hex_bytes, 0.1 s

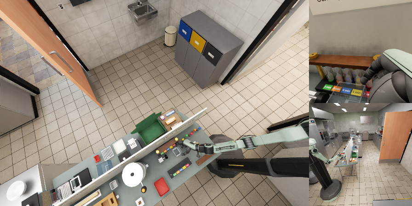R 185 1250 95, -58 72 -37, -54 0 84, 50, tips 20 9 149, 20 103 150, 8 52 90, -13 49 80. Base. Camera 1353, -4 91 42, 100 4 0

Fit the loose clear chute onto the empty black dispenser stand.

7FD7FE836800800800908800800800800800800800800800800800800800800800
